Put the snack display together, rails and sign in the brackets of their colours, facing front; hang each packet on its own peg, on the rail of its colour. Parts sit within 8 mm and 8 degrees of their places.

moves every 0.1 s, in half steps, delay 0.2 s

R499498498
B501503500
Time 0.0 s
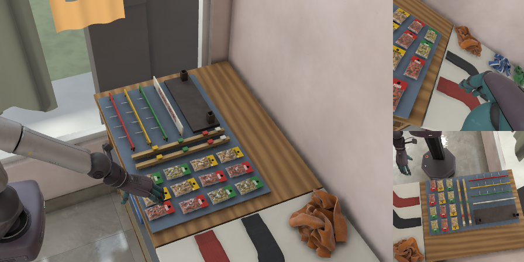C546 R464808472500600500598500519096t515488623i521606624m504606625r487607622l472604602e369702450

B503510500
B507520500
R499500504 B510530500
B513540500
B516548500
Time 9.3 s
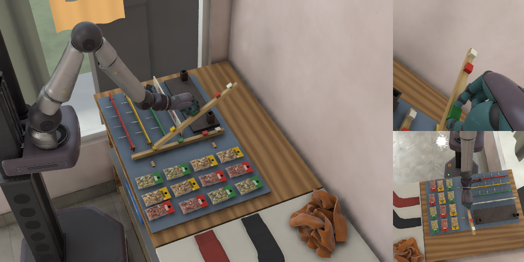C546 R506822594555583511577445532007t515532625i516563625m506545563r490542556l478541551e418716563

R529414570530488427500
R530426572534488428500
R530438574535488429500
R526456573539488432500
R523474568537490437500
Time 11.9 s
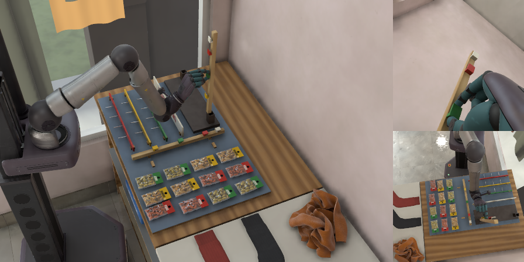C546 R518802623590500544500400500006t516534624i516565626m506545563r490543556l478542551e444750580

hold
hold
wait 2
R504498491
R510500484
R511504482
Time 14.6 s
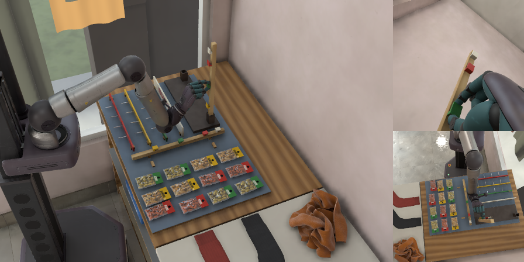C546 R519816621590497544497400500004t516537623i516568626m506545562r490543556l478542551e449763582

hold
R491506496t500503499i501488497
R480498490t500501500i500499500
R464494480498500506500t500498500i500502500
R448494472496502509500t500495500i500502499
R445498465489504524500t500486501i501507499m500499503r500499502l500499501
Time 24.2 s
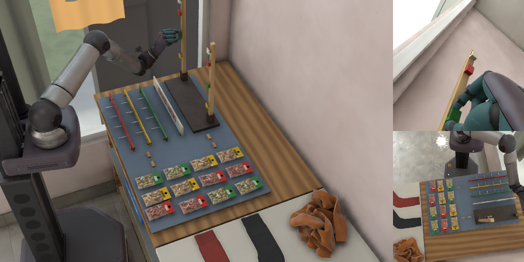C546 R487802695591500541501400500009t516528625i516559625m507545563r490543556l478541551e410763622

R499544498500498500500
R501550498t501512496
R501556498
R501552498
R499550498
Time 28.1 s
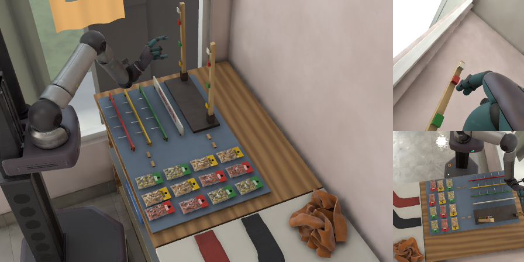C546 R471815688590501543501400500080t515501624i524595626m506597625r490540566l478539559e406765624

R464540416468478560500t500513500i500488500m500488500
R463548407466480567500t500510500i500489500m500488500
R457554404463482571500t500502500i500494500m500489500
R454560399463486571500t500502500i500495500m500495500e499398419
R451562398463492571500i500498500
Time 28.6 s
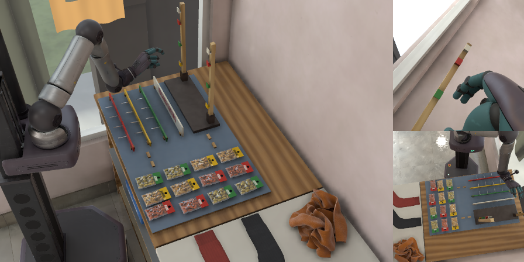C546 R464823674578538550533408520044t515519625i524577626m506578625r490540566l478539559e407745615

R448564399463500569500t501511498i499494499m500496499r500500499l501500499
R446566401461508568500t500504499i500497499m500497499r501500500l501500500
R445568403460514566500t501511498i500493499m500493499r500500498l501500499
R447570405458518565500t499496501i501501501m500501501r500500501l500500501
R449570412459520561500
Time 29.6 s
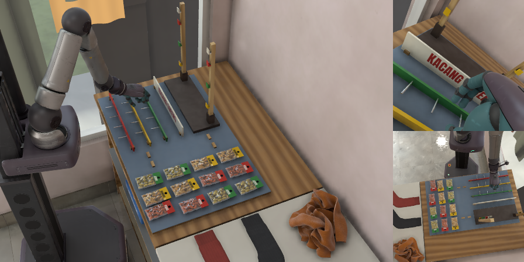C546 R443853635509599507590489541033t515523624i524571626m506571625r490540566l479539559e404721593

hold
hold
hold
hold
R499518498t500505501i500494500m500495500
R499538498500498500500
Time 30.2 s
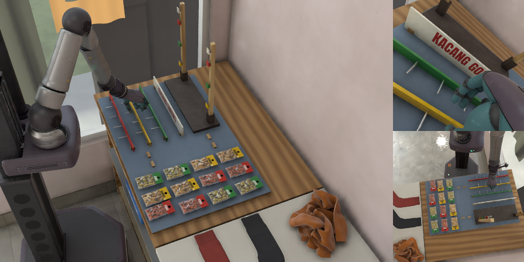C546 R440858632500600500592500539034t515522624i524571626m506571625r490540566l479539560e404723595

R499552498t500505500i500493500m500495500
R500552500t500506500i500493500m500495500
R501536498t500506500i500493500m500495500
R499518498t500505500i500493500m500495500
Rt500506500i499493500m500495500
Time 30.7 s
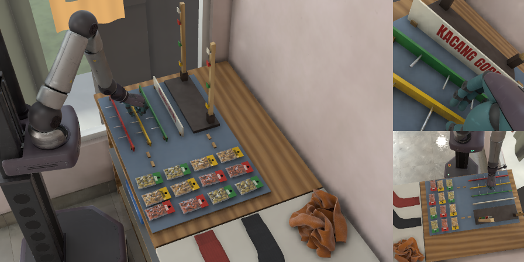C546 R440865632500600500592500539020t515528625i524563626m506565625r490540566l479539560e409728599

Rt500506500i499493500m500495500
Rt500506500i500494499m500495500
Rt500501500i500497499m500494500
Rt500501499m500494500
Rt500508498i499494498m500499499
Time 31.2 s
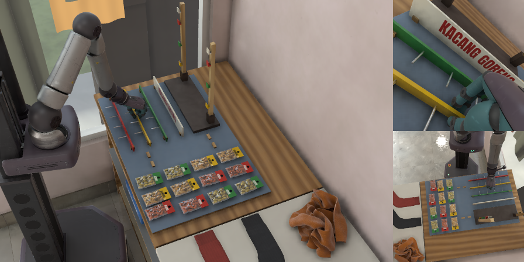C546 R440868632500600500592500539005t515536625i524554627m506557626r490540566l479539560e410730600

Rt501515496i498491497m500497497r500500498l500500498
Rt502520493i497489496m500494496r500500497
Rt502521492i496487495m499492495r500500497l501500497
Rm499492496r500500497
R498496499r500500497l501501498
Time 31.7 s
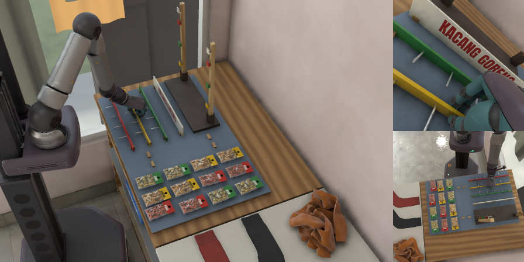C546 R440868632500600500592500539002t515538625i525554627m507555625r490540564l478539558e410730600

R499492498r500500497l501501498
R499480498
R501466498r500500497l500500498
R510444501506498502500
R522428502511496505500t502519493r500501497l500500498
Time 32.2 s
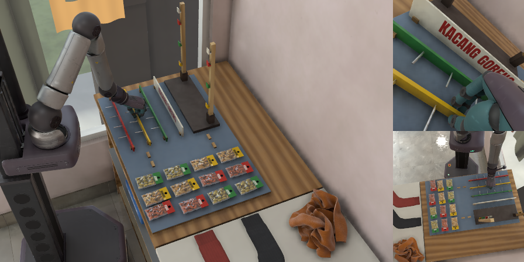C546 R440867632500600500592500539001t515538625i525554627m506554625r490540560l479540555e410730600

R548416505520490510500
R570410508524486517500
R593412516523484521500r499501499l500501499
R606416522517484523500
R612426532507486520500
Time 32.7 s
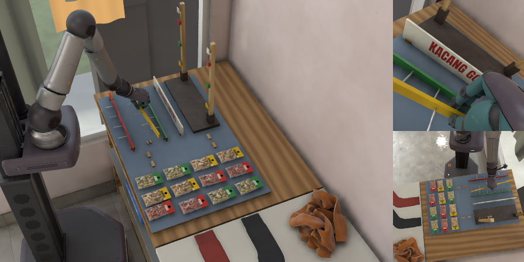C546 R446853634495600509590501543001t514538625i525553626m506555625r490541557l479540552e410720586

R614434539499490518500r500502499
R614446547491496510500
R614456553485502502500
R613464559482510489500
R612472563481514478500
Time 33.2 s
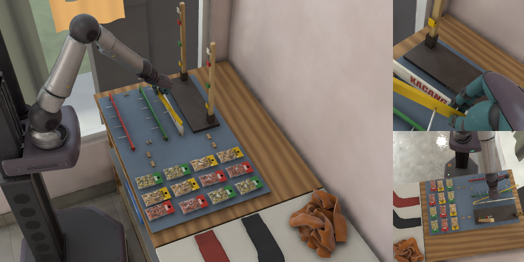C546 R469839641480597512585511551001t514538625i525553626m506555625r490543556l478541551e413719580

R604478561483516471500
R593484556487516470500
R572490542492512475500
R552494528498508483500
R529498514
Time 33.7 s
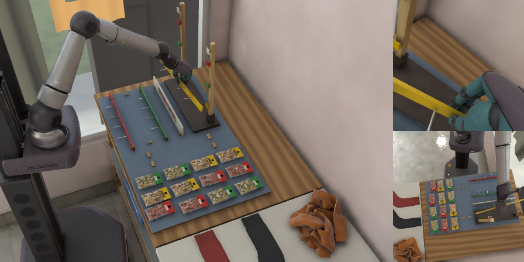C546 R492834653493600501590506542001t514538625i525553626m506555625r490543556l478541551e407731602

R514498504501502496500t504520493
R504498499
hold
hold
hold
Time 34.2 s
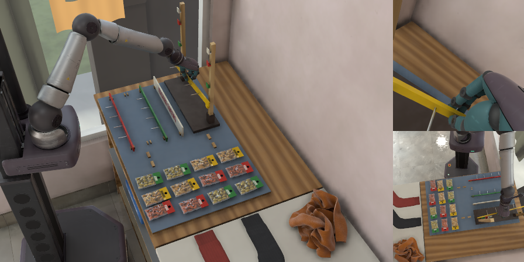C546 R499833657500600500592500539001t515538625i525553626m506555625r490543556l478541551e407736608

R504500501501506498500
R510500503501510496500
R515502506502514494500
R519500507502514492500
R523500508502512494500
R524502511
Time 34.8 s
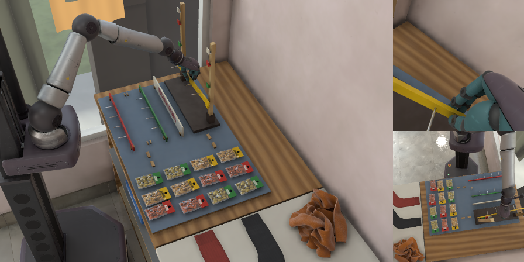C546 R501833658501600500594499535001t515538625i525553626m506555625r490543556l478541551e406738610

R521510506
R512520503
R504528499
R498530499
R497522497
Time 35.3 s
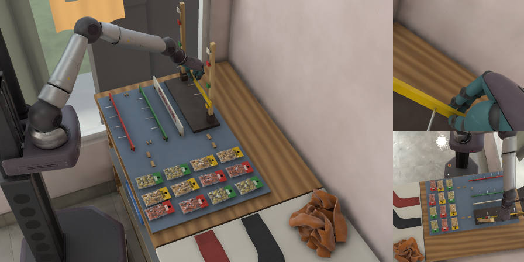C546 R505835659504600501595496530001t515538625i525553626m506555625r490543556l478541551e407744614

hold
hold
Rt505520492m499491495
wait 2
R499504498t503510497i498494498m500495498
R499502498t500500501i500501500m501500500
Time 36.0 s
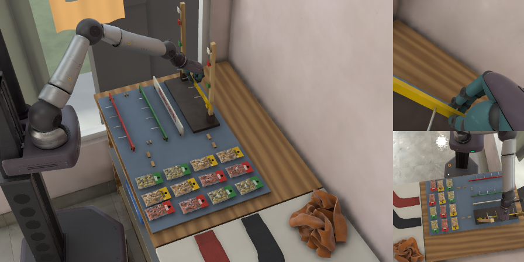C546 R505839660504600501595496530001t515538625i525553626m506555625r490543556l478541551e408746615

R497486497t500498500i500502500m500502500
R493468496t500497499i500506500m500504500
R479446492500498500500t500491499i500512500m500510500r500499502l500499502
R460438485t500485499i500516500m500517500r500496504l500499504
R430462475498496499500t500489500i499513499m500511500r500499505l500499503
R406496465496494501500i499506499r500499503l501499505
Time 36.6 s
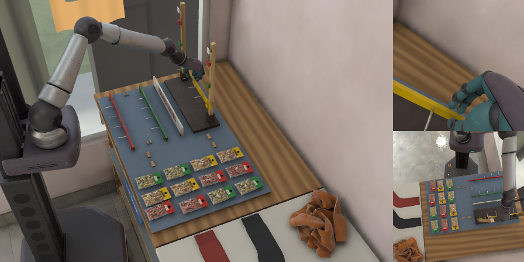C546 R504834659504600501595496530017t514530625i525562626m506563625r490542557l478541552e406743614

R391532459r500501504
R391552452495494503500l501499504
R395566449497494503500r500500503l500500502
R398570448499494504500l500500501
R398572448501494504500
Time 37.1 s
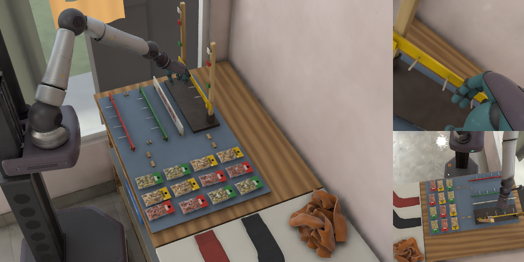C546 R485837652503600499594497534035t514522625i524571625m506571625r490541563l479539559e395733611

R397568450503494505500r500499501
R402566455
R413562460501496502500r500500501
R435554472501496502500r500500501
R460544481
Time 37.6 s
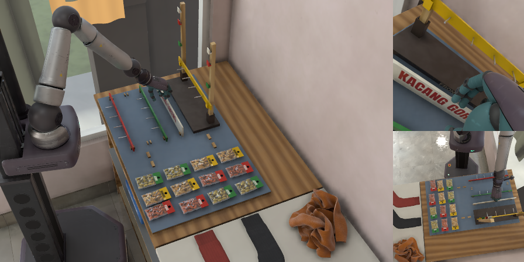C546 R465851642501600500593499537035t514522625i524571625m506571625r490540565l479539559e391729608

R480528490
R491514494
hold
hold
hold
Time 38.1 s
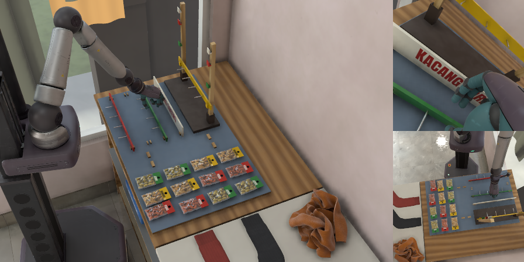C546 R458859639500600500592500539035t514522625i524571625m506571625r490540566l479539559e391731610

R499516498t501506500i500495500m500495500
R499534498
R499550498t500506500i500495500m500495500
R501550498t500505500i500495500m500495500
R499534498t500505500i500495500m500495500
R499518498t500505500i500495500m500495500
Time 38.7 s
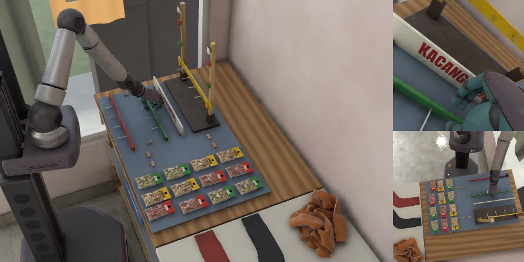C546 R458864639500600500592500539023t515528625i524566625m506566625r490540566l479539559e394734612

Rt500505500i500495500m500495500
R499500498t500505500i500495500m500495500
Rt500505500i500495500m500495500
Rt500505500i500494500m500495500
Ri500494500m500494500
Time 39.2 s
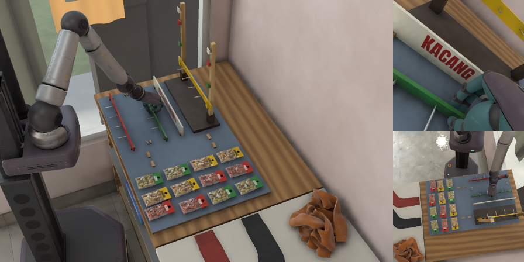C546 R458868639500600500592500539007t515536625i524558626m506558626r490540566l479539559e396737614

Rt500505498i499498499m500498499
Rt501512496i498496498m500496497r500500498l500500499
Rt502518493i498494497m499494496r500500497l501500497
Rt502519493i498492497m499492496r500500497
Ri498491496m499491496r500500497l501501497
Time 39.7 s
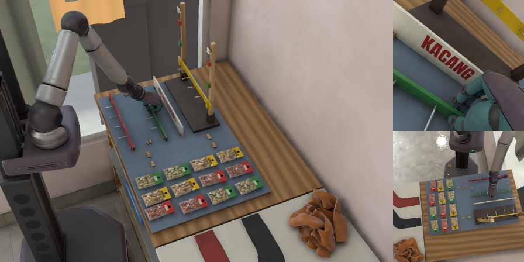C546 R458868639500600500592500539002t515538625i523555626m506555626r490540565l479539559e396737614

R499496498r500500497
R499490498r500500497l500500498
R499480498r500500497l500500498
R501466498
R508446502502498501500r500501497l500501498
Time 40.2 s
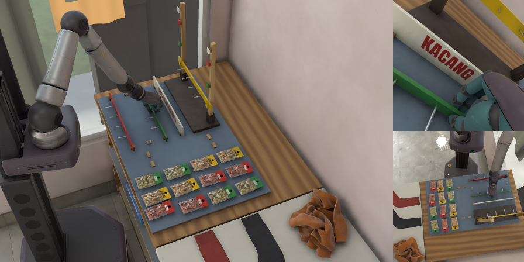C546 R458867639500600500592500539002t515539624i523555625m506555626r490540560l479540555e396737614

R517426505504494501500
R536408512508490502500
R554398516512486503500r499501499l500501499
R569394522513486506500
R576390526513486506500
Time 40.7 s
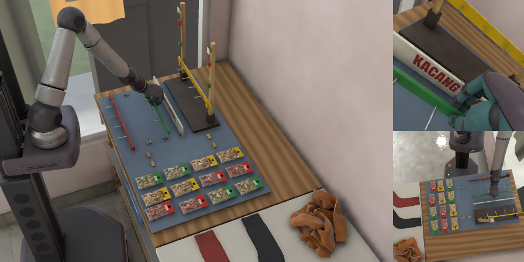C546 R461854641499600503591500542001t515539624i523555625m506555626r490541557l479541552e396729607

R578390527509490506500r500501499l500500499
R577390529504494507500
R575390528498498506500
R573390530495504503500
R571390529492508498500
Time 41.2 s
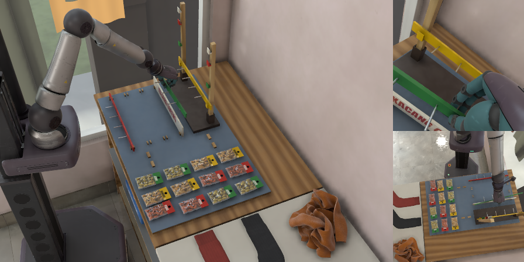C546 R477833647494599509587501549001t515539624i523555625m506555626r490542556l478542551e407720588

R571392529491512496500
R567398530490514491500
R565412528490514489500
R553434525492512490500
R541458517
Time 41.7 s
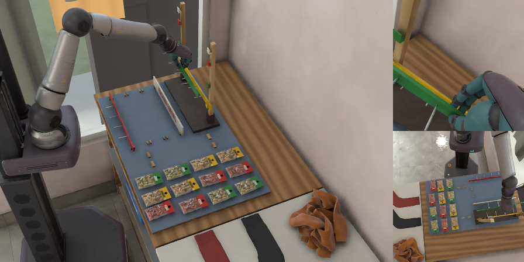C546 R492811653496600503590502543001t515539624i523555625m506555626r490542556l478542551e405720590

R525478509
hold
hold
hold
hold
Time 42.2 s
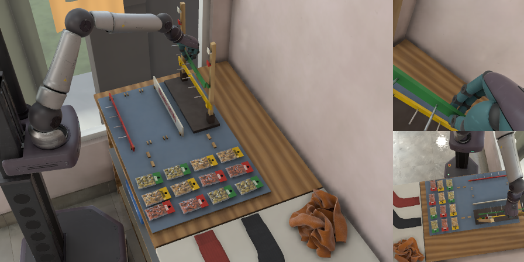C546 R499804656500600500592500539001t515539624i523555625m506555626r490542556l478542551e406723595

R507500504499500496500
R516502508500498492500
R527504513
R529506514500498494500
R527512509t501517493i499491497m500491495r500501500
R515518504
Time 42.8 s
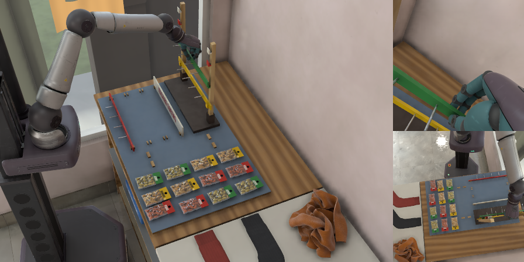C546 R502805658503600500592497540001t515539624i523555625m506555626r490542556l478542551e406725596

R506528500
R501530498
R497524497
hold
hold
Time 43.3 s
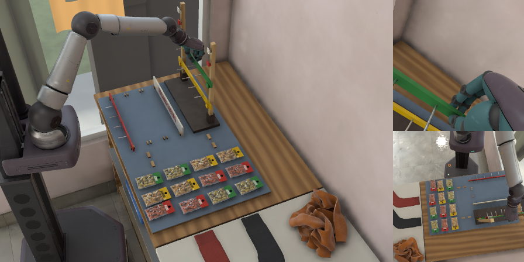C546 R505810659504600500592496540001t515538624i524555626m506554625r490543556l478542551e410728598

hold
R499504498t501513496i498494498m499494497
R499502498t500505499i499498499m500498499
R497484497t500499500i500501500m500501500
R491464496502498501500t500497500i501503500m500503500
R473444485506492502500t500495500i500505500m500505500
R448440470512486503500t500484499i500516499m500516499r500498503l500499504
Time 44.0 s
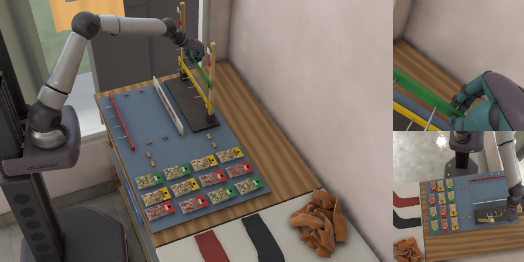C546 R505810659504600500592496540005t515536625i524556626m506556625r490543556l478542551e410729599

R415468453517480505500t500487500i501513500m500514500r500497504l500499503
R391502442523476506500t500492500i500509500m500509500r500499505l501498506
R380538439523478506500r500499503l501500503
R377558440521484506500l500500503
R380574445517490505500r500500502l500500502
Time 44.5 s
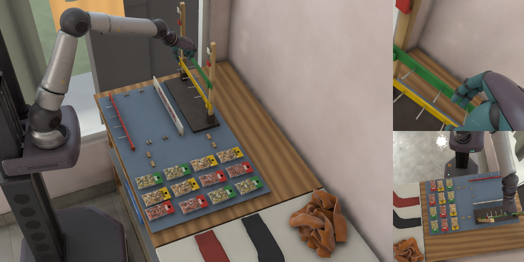C546 R491804653501599511586494550034t515522625i524571625m506571625r490541561l478540556e405717585

R383582448514496504500r500500502
R387588449509502504500r500500502
R389588452505506505500r500500502l501500501
R388592454500510506500r500500502
R388592456495512505500r500500502l500499501e485504533
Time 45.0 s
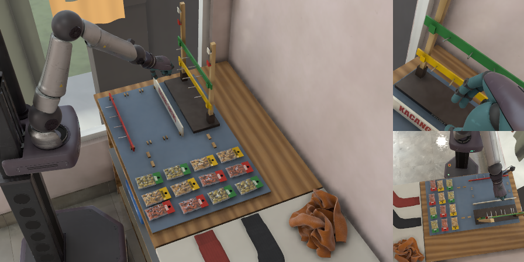C546 R467819642498598521584490553034t515522625i524571625m506571625r490540564l478540558e403710570

R387592458491514504500l500499501e475508553
R387592458485514502500
R388590456482516499500
R388588456478514498500
R393584457476512496500
